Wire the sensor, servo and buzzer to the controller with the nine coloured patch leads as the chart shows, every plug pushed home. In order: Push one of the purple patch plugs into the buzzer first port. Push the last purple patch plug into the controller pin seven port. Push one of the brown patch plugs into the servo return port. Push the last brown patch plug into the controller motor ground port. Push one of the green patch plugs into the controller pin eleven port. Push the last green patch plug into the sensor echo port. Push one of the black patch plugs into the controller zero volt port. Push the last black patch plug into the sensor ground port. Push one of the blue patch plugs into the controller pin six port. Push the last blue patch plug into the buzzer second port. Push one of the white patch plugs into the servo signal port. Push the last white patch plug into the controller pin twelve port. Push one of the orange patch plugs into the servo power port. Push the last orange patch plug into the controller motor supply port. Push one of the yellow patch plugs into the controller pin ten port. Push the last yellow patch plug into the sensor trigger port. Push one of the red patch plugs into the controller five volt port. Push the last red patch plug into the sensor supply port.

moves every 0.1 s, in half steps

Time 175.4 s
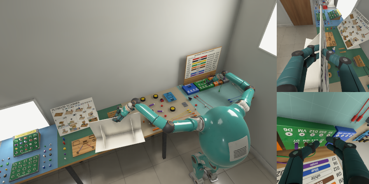C540 R684843663442578523433469433017t500483645i512516646m488518647e756810588 L430769488421560489486500599000t500505645i512489645m488494645e532759453

R528498418423510537500i500501500m500499500e521508481
R522502429413522523500e501504499
R520502436410528511500
R518504443409530501500
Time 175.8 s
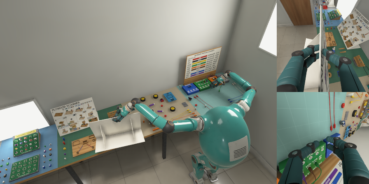C540 R688843648431572491433432471018t500482645i512517646m488517647e759811586 L430769488421560489486500599000t500505645i512489645m488494645e532760453

R517508447410530496500
R515508451411528489500
R512512454414526483500
R510512461426522481500e485502513
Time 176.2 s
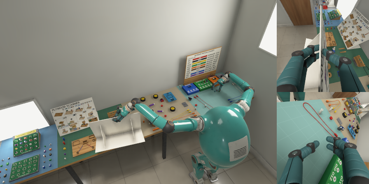C540 R692844635431559459428442538018t500482645i512517646m488517647e756813588 L430769488421560489486500599000t500505645i512489645m488494645e532760453

R509512468436518480500
R508510479453512483500
R505512487468506489500
R500508494483502494500
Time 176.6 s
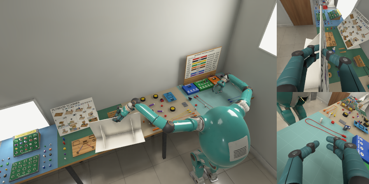C540 R693846631433552447427466559018t500482645i512517646m488517647e753814590 L430769488421560489486500599000t500505645i512489645m488494645e532760453

hold
hold
hold
B501498500
B503494500
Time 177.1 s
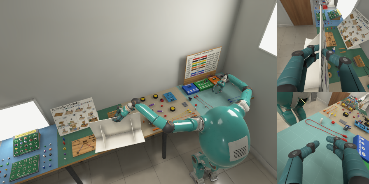C540 R693846631433551446427466559018t500482645i512517646m488517647e753814591 L430769488421561489486500599000t500505645i512489645m488494645e532760453

R503502500 B505487500
B508479500
B510473500
B512470500
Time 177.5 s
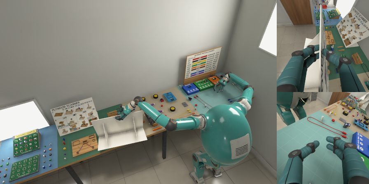C540 R700847636433552446427466559018t500482645i512517646m488517647e760814596 L437769494421560489486500599000t500505645i512489645m488494645e539760459

B513468500
B513467500
B513468500
B512471500
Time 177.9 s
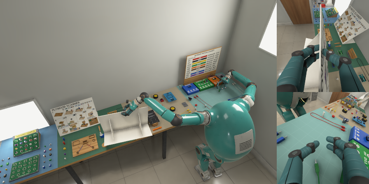C540 R710847645433551446427466559018t500482645i512517646m488517647e771814606 L447769503421560489486500599000t500505645i512489645m488494645e551760469

B510475500
B507481500
B505488500
hold
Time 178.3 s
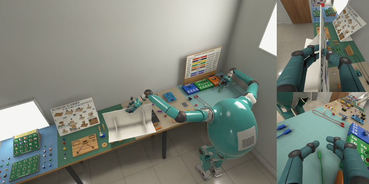C540 R719847653433551446427466559018t500482645i512517646m488517647e778814612 L456768511421560489486500599000t500505645i512489645m488494645e558760475

hold
hold
R500500500
hold
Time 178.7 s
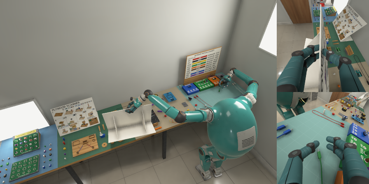C540 R718846652433552446427466559018t500482645i512517646m488517647e778814612 L455769510421561489486500599000t500505645i512489645m488494645e558760475

hold
hold
hold
R501520507500498500500 Li500521489m500528482
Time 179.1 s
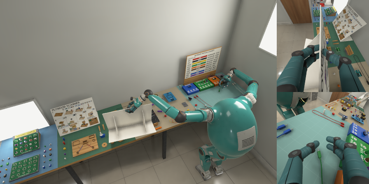C540 R718847653433551446427466559018t500482645i512517646m488517647e778814612 L455769510421560489486500599000t500505645i512489645m488494645e558760475

R502540511500496500500
R502550514
R501552513500498500500
R500548508
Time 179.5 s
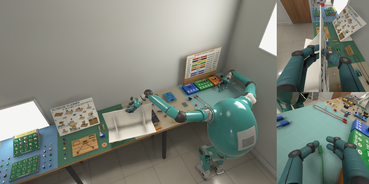C540 R719857655434551445425466558018t500482645i512517646m488517647e773819615 L456769510421560489486500599000t500505645i512489645m488494645e558760475

R501540504500498500500
R501530501
R500520500
R501510499
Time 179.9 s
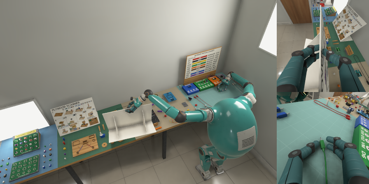C540 R719863656435551444425466557018t500482645i512517646m488517647e770823616 L456769510421560489486500599000t500505645i512489645m488494645e558760475

hold
hold
hold
Rt500504500i500495500m500495500
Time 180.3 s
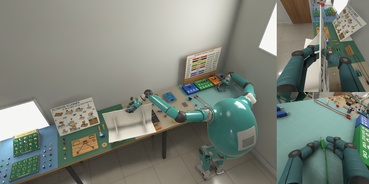C540 R719864656435551444425466557017t500482645i512517646m488517647e770823616 L456769510421560489486500599000t500505645i512489645m488494645e558760475

hold
Rt500504500m500495500
Rt500504500i500495500m500495500
Rt500504500i500495500m500495500
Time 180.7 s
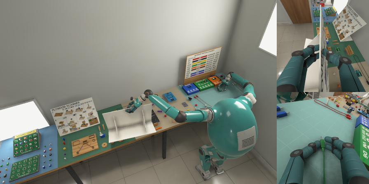C540 R719864656435551444425466557009t500486645i512512646m488512647e770823616 L456769510421560489486500599000t500505645i512489645m488494645e558760475

Rt500499500i500495500m500499500
Ri500495500m500500499
Rt500501500i500499500m500497499
Rt500514494i500492496m500488495
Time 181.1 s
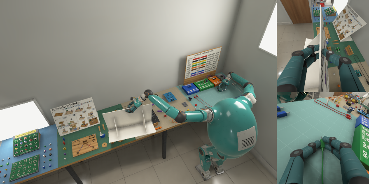C540 R719864656435551444425466557007t500486645i512507647m488512647e770823616 L456769510421560489486500599000t500505645i512489645m488494645e558760475

Rt500526487i500483491m500479491
Rt500532479i500477486m500473485
Rt500528482i500483490m500471485
R500488500m500470484
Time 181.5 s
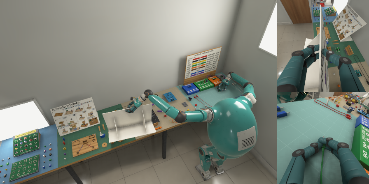C540 R719864656435551444425466557000t500493643i512496641m488512647e770823616 L456769510421560489486500599000t500505645i512489645m488494645e558760475

R500464500t500526484m500469483
R501434501
R501410501503500500500e521456497
R500392500504502499500e527444494
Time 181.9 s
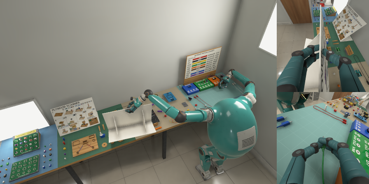C540 R719854656435551444425466557000t500493643i512496641m488512647e773817616 L456769510421560489486500599000t500505645i512489645m488494645e558760475

R501378499506506497500e529440493
R501374499510508496500e527438489
R500372497513510494500
R499372499515512492500
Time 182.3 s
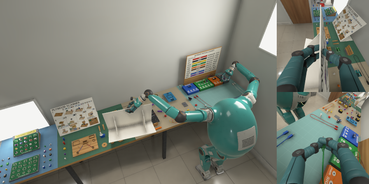C540 R719824656434558453427464558000t500493643i512496641m488512647e779803613 L456769510421560489486500599000t500505645i512489645m488494645e558760475

R497372503519514491500
R485376513522514491500
R469382528523516490500t500525485m500468482
R450398543532510490500e446444530
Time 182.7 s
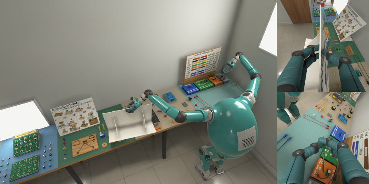C540 R716797659435569470431461560000t500493643i512496641m488512647e776791615 L456769510421560489486500599000t500505645i512489645m488494645e558760475

R432412556548496494500e430446533
R423436564562478497500e422454536
R425466566571460498500e426468529
R432488565577448495500
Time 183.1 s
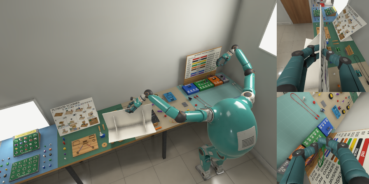C540 R703784671439578490424445536000t500492643i512496641m488512647e760781622 L455769510421560489486500599000t500505645i512489645m488494645e558760475

R437496562577440492500
R445506555573436488500
R449514548569434486500
R453522543567432485500
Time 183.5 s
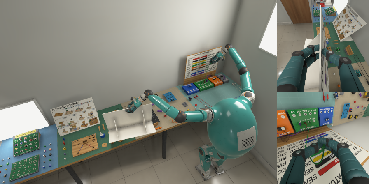C540 R688784685445583510421453461000t500493643i512496641m488512647e748778625 L455769510421560489486500599000t500505645i512489645m488494645e558760475

R454530536563432483500m500468481
R449542524559430482500
R441552510558428480500e487528509
R430566494549434483500e495536507
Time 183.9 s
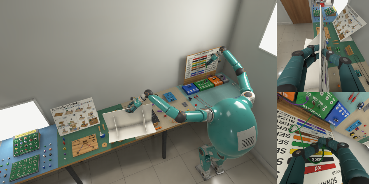C540 R677792691449584519453491412000t500492643i512496641m488512647e743782627 L456769510421560489486500599000t500505645i512489645m488494645e558759475

R422580479535448488500t500524486
R418590469519466494500
R418588463509482498500
R426590454
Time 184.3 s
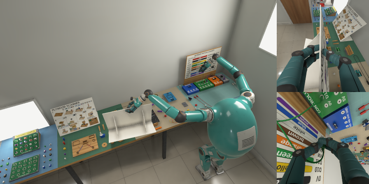C540 R659811685449584520479510403000t500492643i512496641m488511647e740793629 L456769510421560489486500599000t500505645i512489645m488494645e558760475

R435590443
R444592432499506501500m500467480
R454592426499512501500e511544498
R470588428499514501500
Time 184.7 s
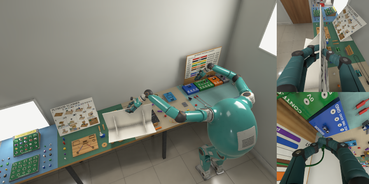C540 R647830671450584522475510404000t500492643i512496641m488511647e740804629 L456769510421560489486500599000t500505645i512489645m488494645e558760475

R486582437499516501500
R496570457499514501500
R502554479500510500500
R502534493499506499500
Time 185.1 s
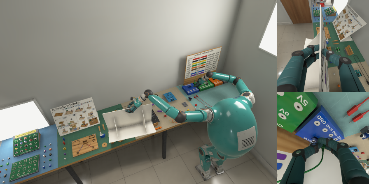C540 R645846662452584527465510407000t500492643i512496641m488511647e743812628 L456769510421560489486500599000t500505645i512489645m488494645e558760475

R501516499
R500504500
hold
hold
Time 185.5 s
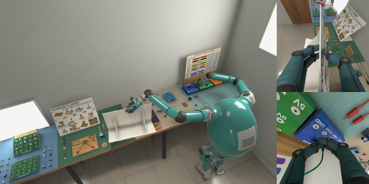C540 R645848662453584527465509407000t500492643i512496641m488511647e743813628 L456769510421560489486500599000t500505645i512489645m488494645e558760475

R500506500500500497500
R499512499502500493500
R499514499502500493500
R500512500500500494500
